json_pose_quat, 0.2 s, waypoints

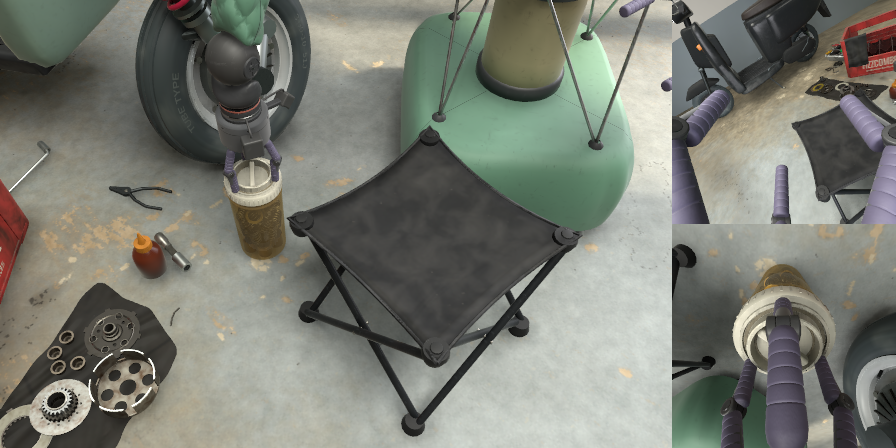R 324 -501 209, 0 0 -100, -9 -100 0, 69. L 415 24 575, 59 -80 -7, -80 -60 3, 102. Camera 1007 -299 970, -61 -5 -79, -8 100 0
{"right": {"position": [0.324, -0.501, 0.209], "rotation": [0.001, 0.999, -0.043, -0.002], "gripper": 0.069}, "left": {"position": [0.415, 0.024, 0.575], "rotation": [0.315, 0.657, -0.321, 0.604], "gripper": 0.102}}

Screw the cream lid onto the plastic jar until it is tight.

{"right": {"position": [0.324, -0.500, 0.207], "rotation": [0.001, 0.995, -0.102, -0.002], "gripper": 0.055}}
